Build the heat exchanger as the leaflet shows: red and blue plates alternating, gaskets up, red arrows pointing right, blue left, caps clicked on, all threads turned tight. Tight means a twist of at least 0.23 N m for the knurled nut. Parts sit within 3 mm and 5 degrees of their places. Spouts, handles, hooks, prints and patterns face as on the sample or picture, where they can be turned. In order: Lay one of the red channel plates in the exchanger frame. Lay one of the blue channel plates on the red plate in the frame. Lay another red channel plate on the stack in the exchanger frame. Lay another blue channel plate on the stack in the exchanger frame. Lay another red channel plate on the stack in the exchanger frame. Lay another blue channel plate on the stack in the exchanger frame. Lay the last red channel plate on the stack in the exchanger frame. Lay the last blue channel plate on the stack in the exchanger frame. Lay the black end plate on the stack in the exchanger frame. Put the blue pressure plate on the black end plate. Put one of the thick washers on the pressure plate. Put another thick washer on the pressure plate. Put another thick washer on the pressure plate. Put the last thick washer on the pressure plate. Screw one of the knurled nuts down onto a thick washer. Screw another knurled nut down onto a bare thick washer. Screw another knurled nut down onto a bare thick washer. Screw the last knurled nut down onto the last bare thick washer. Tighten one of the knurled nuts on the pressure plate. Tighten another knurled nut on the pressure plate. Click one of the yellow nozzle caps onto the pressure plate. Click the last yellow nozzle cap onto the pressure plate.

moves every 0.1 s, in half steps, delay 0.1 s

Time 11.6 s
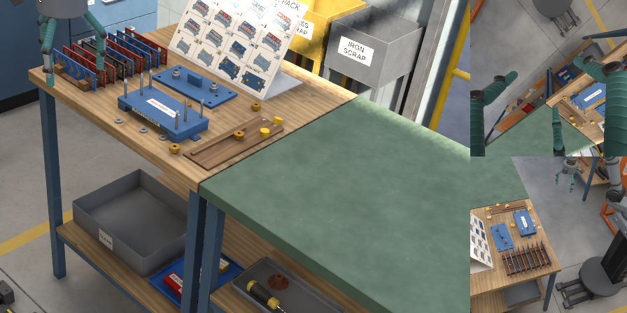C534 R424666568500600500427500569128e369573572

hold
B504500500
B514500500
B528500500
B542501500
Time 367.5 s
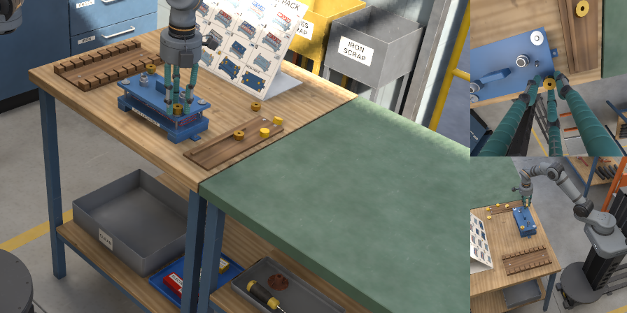C534 R483709613500600499599500484035e431608617

R501500498502384501500
R500500500500384500500
R499500502500384500500
R500500500499386502500
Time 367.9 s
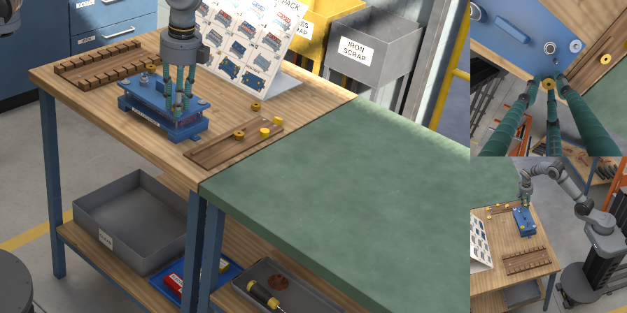C534 R483709613501600500575500567035e431607614

R501500498499386502500e501504484
R500500500502384501500
R500500500502384501500
R500500500500384500500
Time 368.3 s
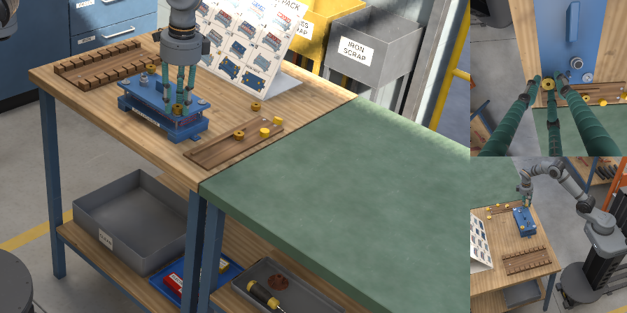C534 R483709612500600500508500600035e431608612

R501500502499384502500
R500500500499386502500
R501500498502386501500
R498500499502384501500
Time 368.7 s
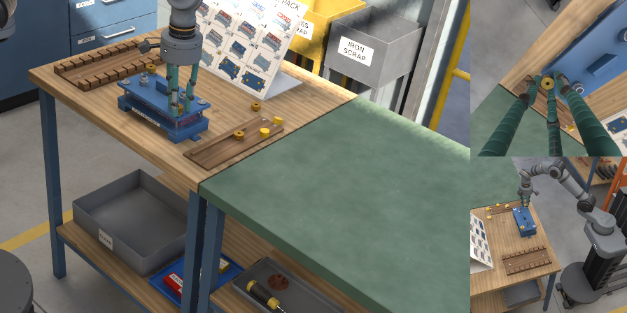C534 R483709613500600500421500561035e431608611

R500500500500386500500
R500500500500384500500
R500500500499384502500
R500500500499388502500
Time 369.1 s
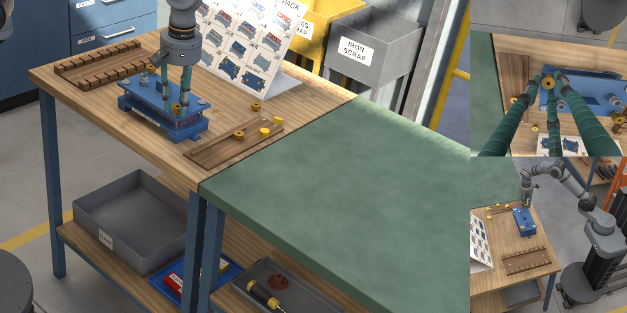C534 R483709612500600500402500478035e431609609

R500500500500410500500
R500500500500438500485
R500500500500490500500
R500500500500540500500
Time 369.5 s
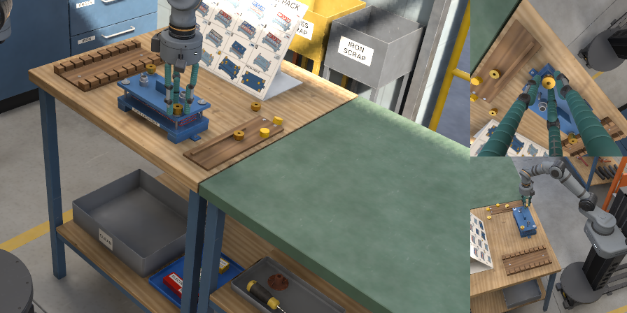C534 R483709612500600500430500429035e431610609

R500500500500580500500
R500500500500604500500
R500500500500614500500e500500500
R501500502501616498500
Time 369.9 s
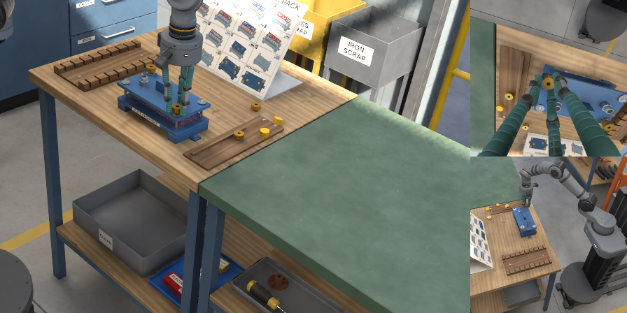C534 R483709612500600500401500485027e431609609

R501500502501616498500
R501500502500614500500
R501500502500614500490
R501500502500616500500
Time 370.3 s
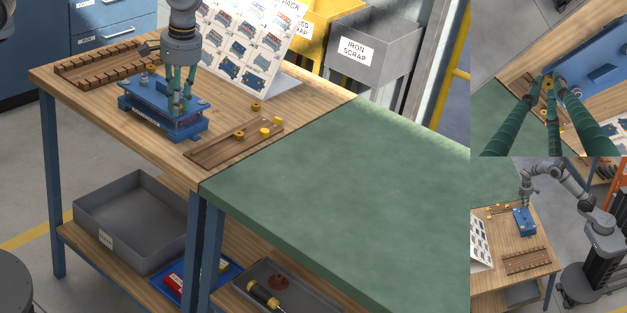C534 R483709612500600500425500566026e431609610

R501500502500616500500
R501500502500616500500
R501500502500616500500
R501500502498616499500
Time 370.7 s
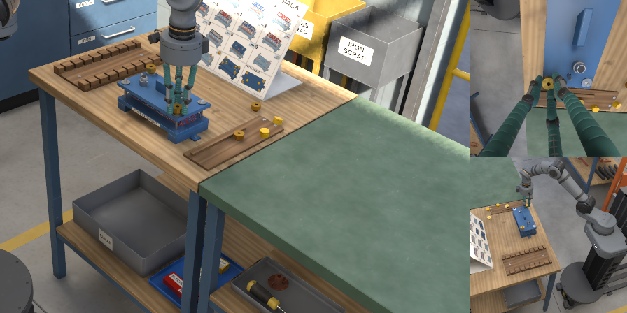C534 R483709612500600500492500600026e432608612

R501500502498616499500
R499500502498616499500
R499500502498616499500e499498504
R499500502498616499500
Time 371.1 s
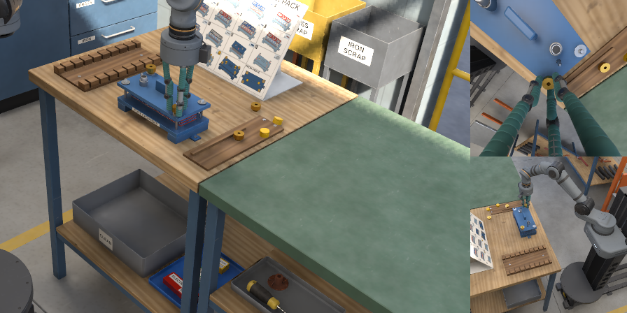C534 R483709612500600500572500570026e432608614

R499500502500616500500
R499500502498616499500
R499500502498616499500
R499500502498616499500
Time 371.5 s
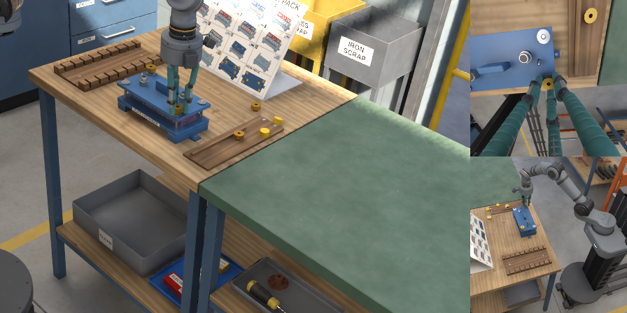C534 R483709612500600500598500478026e432608615

R499500502498616499500
R499500502498616499500
R499500502498616499500
R499500502498614499500
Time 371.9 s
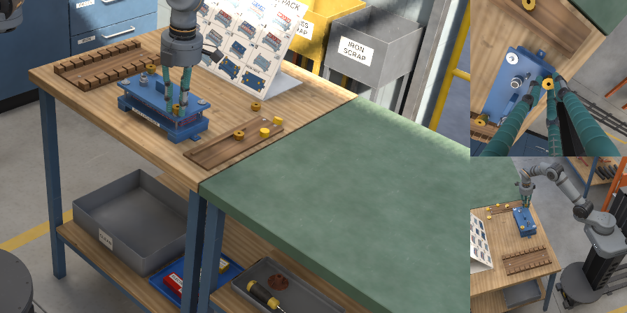C534 R483709612500600500555500417026e432609617

R499500504498592499500
R499500504498566499500
R499500504500536500500
hold
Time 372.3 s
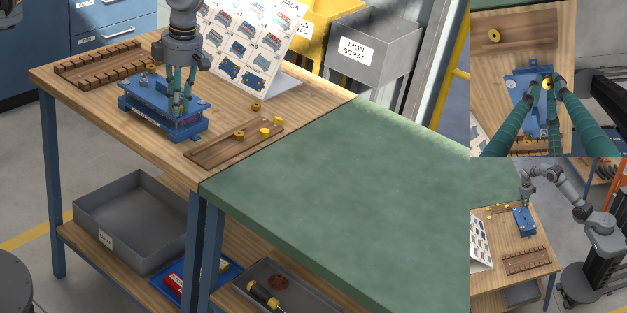C534 R483709612500600500486500401026e431610619

R499500504500502500500
hold
R499500504500496500510
R499500504500476500509
R499500504500450500500
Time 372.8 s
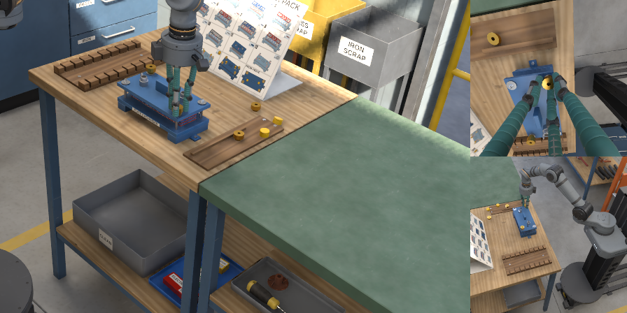C534 R483709612500600500485500401027e431610619

R500500500500418500500
R501500496500396500500
R501500498500386500500
R500500500500384500500
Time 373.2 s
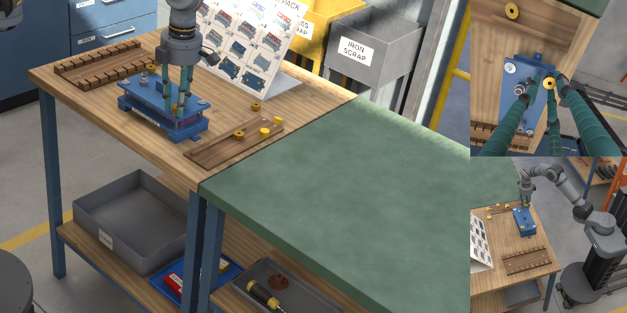C534 R483709613500600500541500409035e431609618

R500500500500386500500
R500500500499386502500e501496482
R501500498501384502500
R499500498502384501500
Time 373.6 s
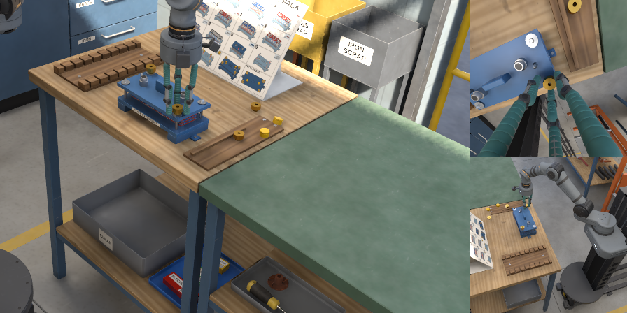C534 R483709613500600499593500462035e432608616

R500500500502386501500
R499498502500386500500
R500500500500384500500
R501500498502384501500
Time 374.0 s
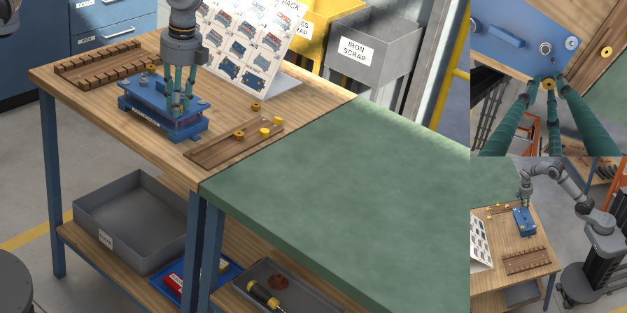C534 R483709613500600499582500557035e432608614

R500500500501384502500
R500500500499384502500
R500500500500386500500
R500500500502386501500
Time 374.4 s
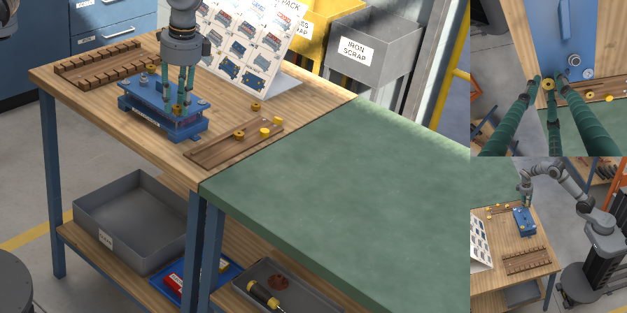C534 R483709612500600500508500600035e431608612

R500500500502384501500
R500500500500384500500
R500500500500386500500
R500500500499390502500
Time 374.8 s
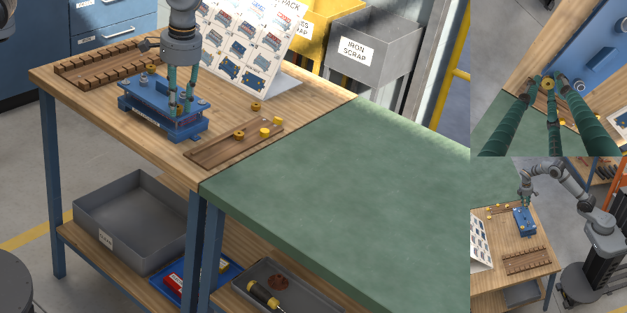C534 R483709612500600500428500570035e431608610

R500500500499408502500
R500502500500438500485
R500500500500488500500
R500500500500536500500
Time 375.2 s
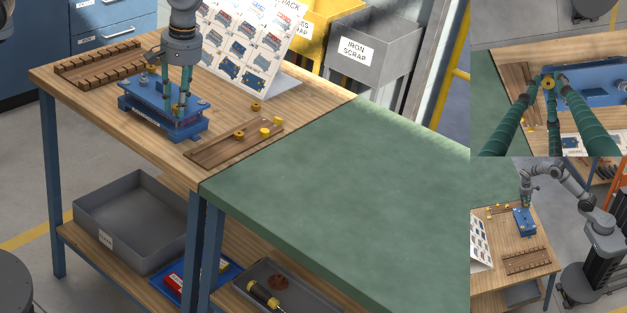C534 R483709612500600500401500514035e431609610

R499500502500574500500
R501500502501598498500
R501500502501608498500
R501500502500612500500
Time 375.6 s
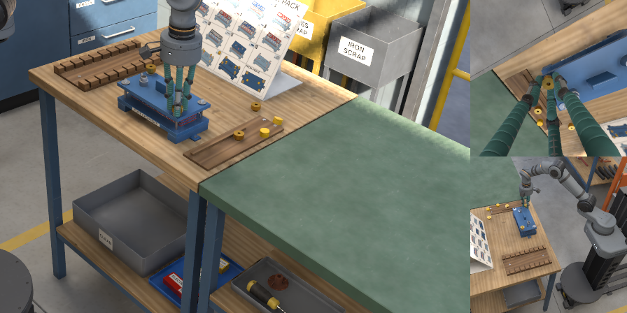C534 R483709612500600500416500554027e431608610

R501500502500610500490e500502500
R501500502501608498500
R501500502501610498500
R501500502501610498500
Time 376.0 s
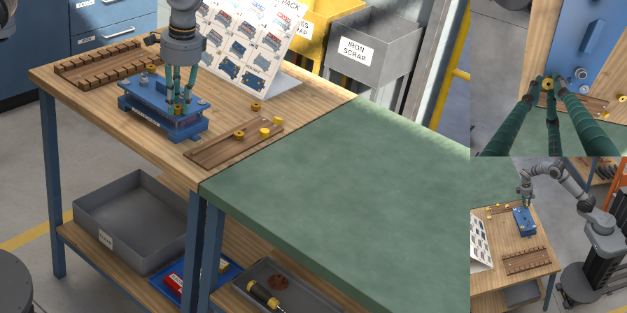C534 R483709612500600500483500599026e431609611

R499500502501610498500
R499500502500610500500
R499500502500610500500
R499500502498608499500
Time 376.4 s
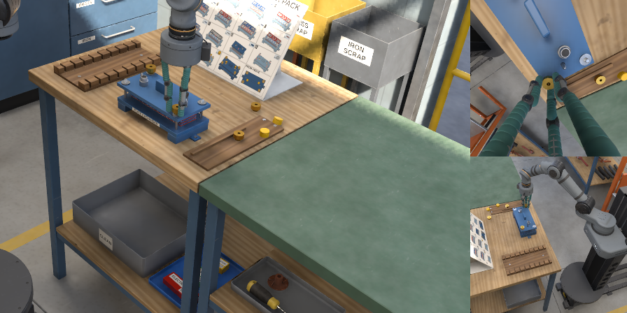C534 R483709612500600500561500579026e432608613

R499500502498610499500
R499500502498610499500
R499500502498610499500
R499500502498610499500
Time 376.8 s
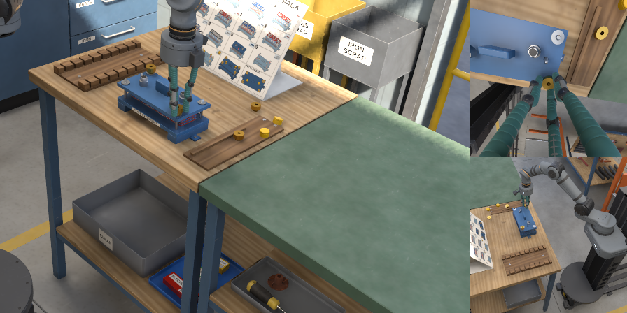C534 R483709612500600500600500509026e432608615

R499500502498610499500
R497500503500616500500
R498500506501622498492
R503500503499618498500
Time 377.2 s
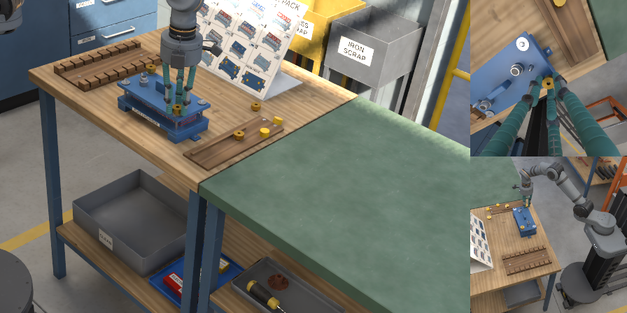C534 R483709612499600500577501436028e432609617

R498500499500598500500
R497500503502572501490
R501500504500544500500
hold
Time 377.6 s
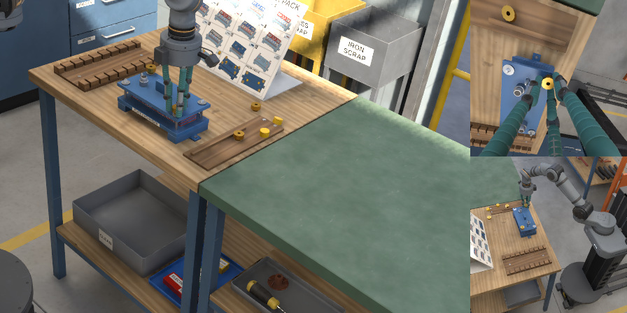C534 R483709612500600500521500402027e431609619

hold
hold
hold
R499500502500502500510
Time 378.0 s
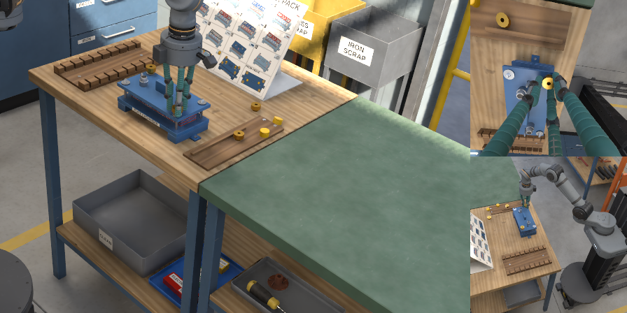C534 R483709612500600500514500401026e431610619

R499500502500502500509
hold
R500500500500502500500
R501500498
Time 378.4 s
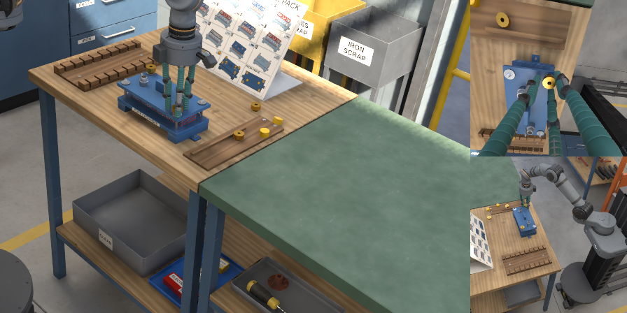C534 R483709613500600500514500401036e431610619

hold
hold
hold
R500488500
R502474501
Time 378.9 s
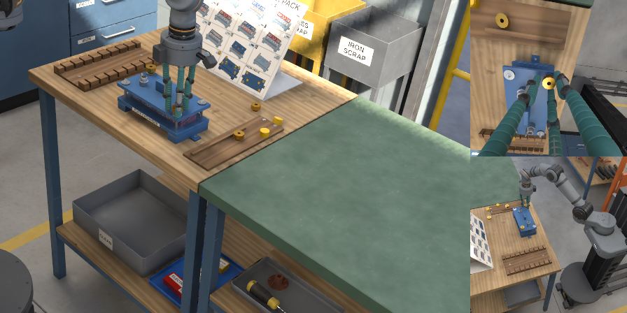C534 R483709612500600500513500401035e431610619

R510460501499494498500
R522456503497484495500
R547474504494468492500
R573502507491452489506
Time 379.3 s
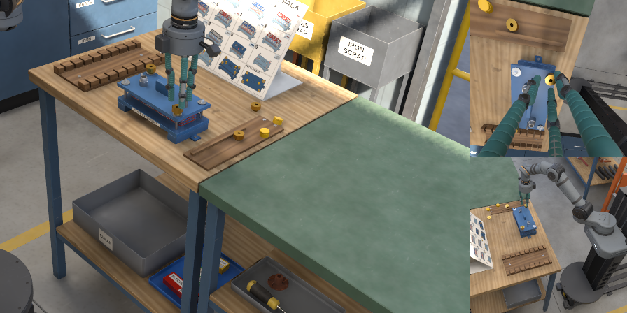C534 R486701613502600499519499402036e430607619

R597532510486438485500
R613550513480428482500
R615558514479424481500
R608558510476428482500
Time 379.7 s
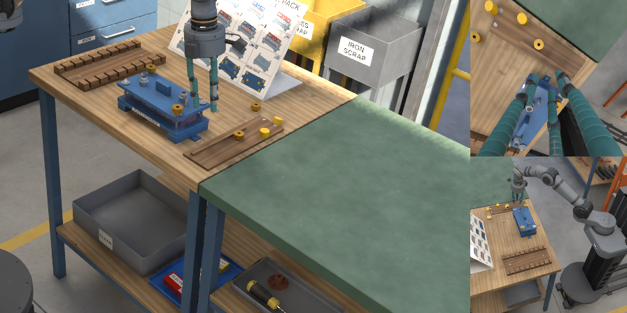C534 R505706615514599492559485420041e438619622

R586552505479440485500
R564542503483456487500
R539528501490474491500
R519516499495488494500
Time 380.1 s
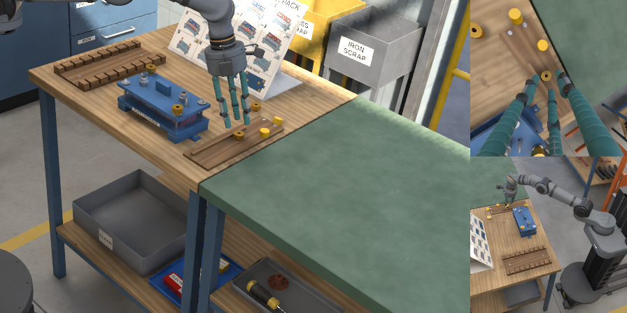C534 R523718617528595487585469457041e445638624

hold
hold
hold
hold
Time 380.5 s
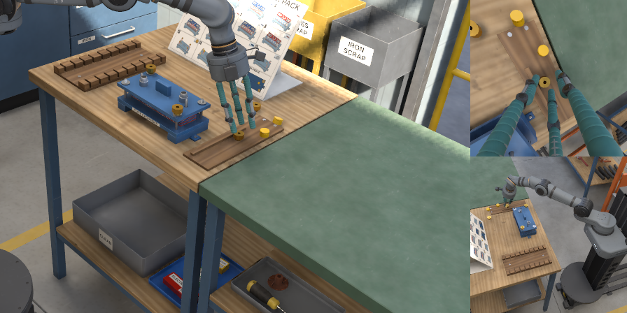C534 R526720617531594486586466462041e445640624

hold
R501508498500500500497
R501516498
R504526495
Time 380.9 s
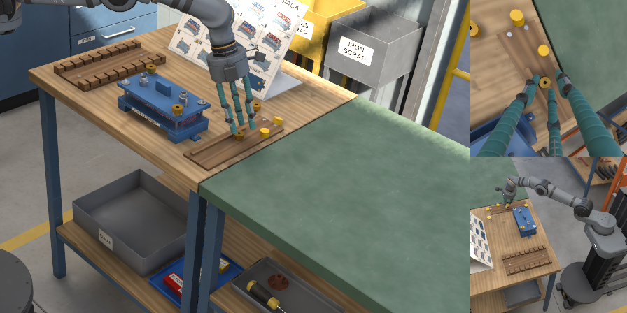C534 R526720617531594486586466462041e445640624

R508528494
R507524496
R504514499500498500485
hold
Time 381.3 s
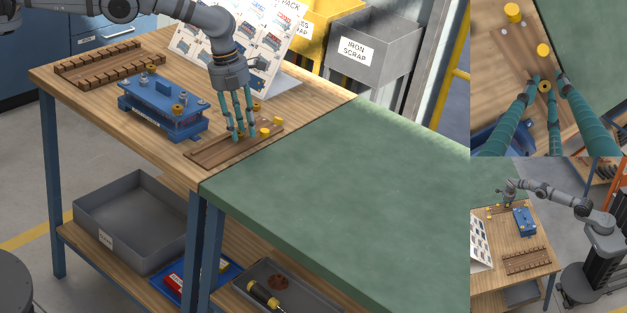C534 R527726616531594486586466462039e446647623

hold
hold
R501502498
hold
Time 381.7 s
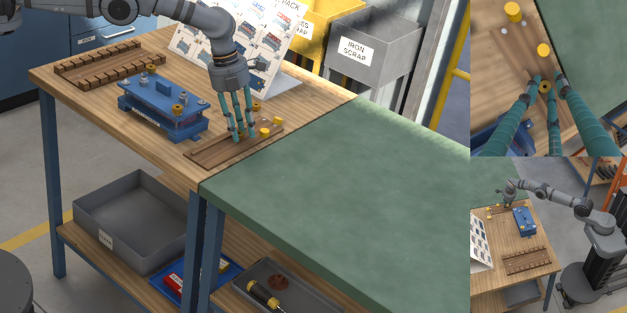C534 R527726616531594487586466463034e446649623

hold
hold
hold
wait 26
R498494501500498500500
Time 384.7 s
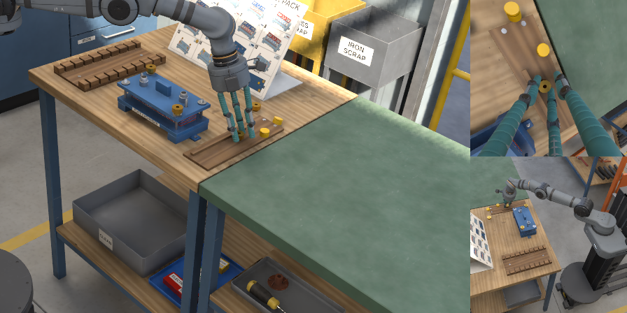C534 R527726616531594487586466463034e446649623

R495484503499494502500
R487468509498480506500
R477458514497466510500
R470454518498448514500
